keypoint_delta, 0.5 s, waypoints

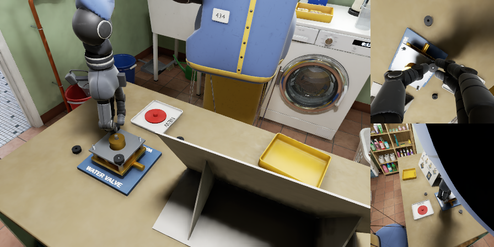R -182 455 512, 0 100 0, -1 0 100, 12, tips 0 -19 176, 15 15 177, -15 17 178. Camera 552, 2 66 75, 100 -3 0

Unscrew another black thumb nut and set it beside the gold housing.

R503502501516500523484500481t500511496i500494498m500493497
